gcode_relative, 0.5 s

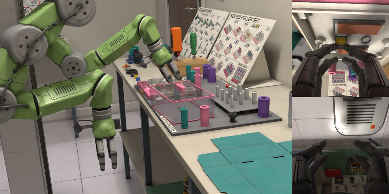R 139 -174 686, 0 0 -100, 0 100 0, 59, tips 18 -38 147, 18 37 147, -18 38 147, -18 -37 147. L 463 151 834, 43 0 -90, 0 100 0, 9, tips 18 13 146, 18 -12 147, -18 -12 146, -18 12 146. Base. Camera 51 -1343 1245, 18 94 -29, 98 -21 -6

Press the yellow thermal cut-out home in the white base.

T1 G91 G1 X0.0 Y0.0 Z0.0 A0.0 B0.0 C0.0 S60.1
T2 G91 G1 X0.1 Y-0.2 Z-2.1 A0.0 B0.0 C0.0 S0.0
T2 M100 (thumb) 0.0 -2.5 -1.3
T2 M100 (index) 0.0 4.7 -2.6
T2 M100 (middle) 0.0 3.3 -1.8
T2 M100 (ring) 0.0 -3.3 -1.8
